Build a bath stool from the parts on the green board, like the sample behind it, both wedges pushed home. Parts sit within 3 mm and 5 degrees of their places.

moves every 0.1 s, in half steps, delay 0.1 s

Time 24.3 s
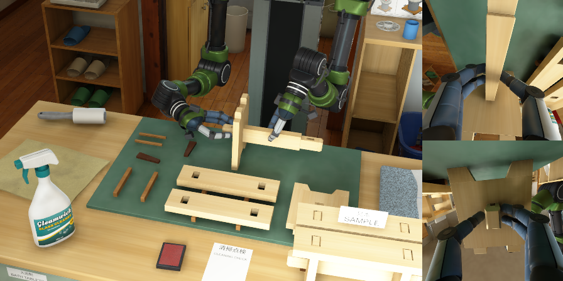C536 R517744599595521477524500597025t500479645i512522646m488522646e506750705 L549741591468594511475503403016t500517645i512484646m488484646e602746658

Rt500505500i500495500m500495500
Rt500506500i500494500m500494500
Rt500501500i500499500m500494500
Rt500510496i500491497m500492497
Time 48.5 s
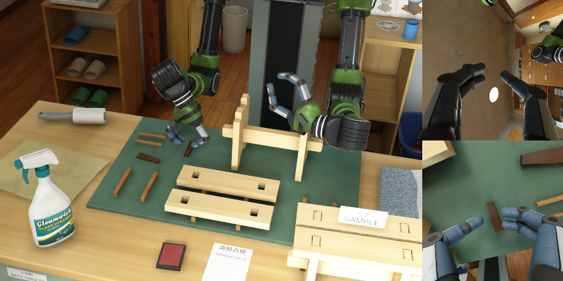C536 R486758599498600501411498546028t500477630i512521630m488522631e497744677 L546688573438445556435576502026t500522646i512479646m488479646e606730624

hold
hold
hold
L503498502
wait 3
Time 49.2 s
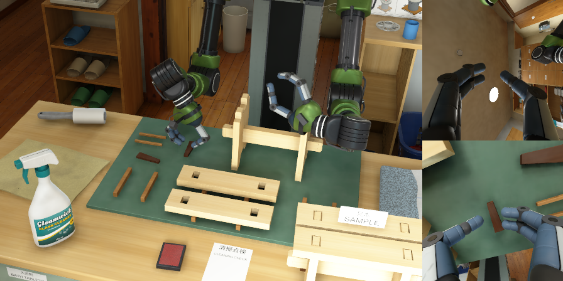C536 R486758598498600501411498546028t500477630i512521630m488522631e497744677 L546688573438445556435576502026t500522646i512479646m488479646e606730624

hold
R499508502
R499518502
R501530503
R501534503
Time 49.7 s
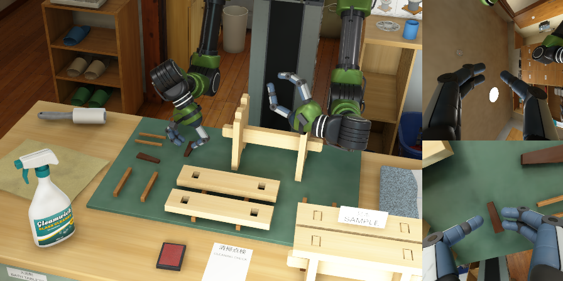C536 R486759598498600501411498546028t500477630i512521630m488522631e497745678 L546688573438445556435576502026t500522646i512479646m488479646e606730624

R502532501
R502524501
R502516501
R501510503
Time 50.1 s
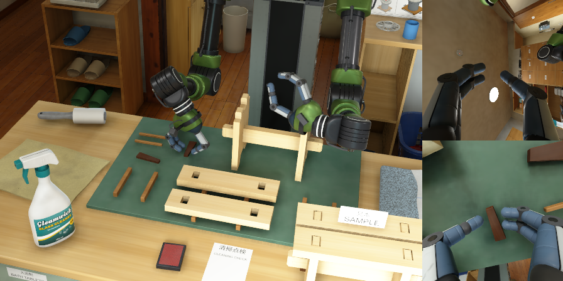C536 R486765598498600501411498546028t500477630i512521630m488522631e498745680 L546688573438445556435576502026t500522646i512479646m488479646e606730624

hold
hold
Rt500504500i500496500m500496500
Rt500505500m500495500
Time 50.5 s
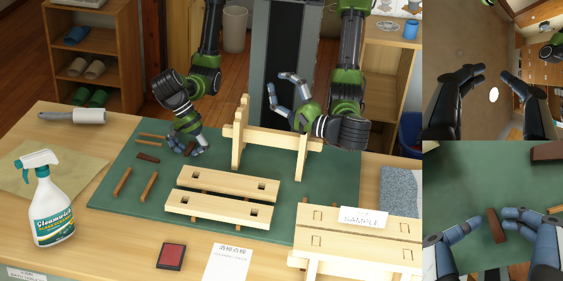C536 R486765598498600501411498546027t500477630i512521630m488521631e498746680 L546688573438445556435576502026t500522646i512479646m488479646e606730624

Rt500505500i500496500m500495500
Rt500505500i500496500m500495500
Rt500505500i500496500m500495500
Rt500505500i500496500m500495500
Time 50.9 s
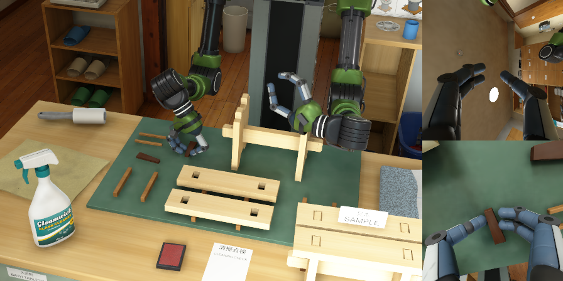C536 R486766598498600501411498546015t500483630i512516630m488515631e498746680 L546688573438445556435576502026t500522646i512479646m488479646e606730624

Rt500503500i500496500m500498500
Rt500499500i500496501m500501500
Ri500496501
Ri500498500
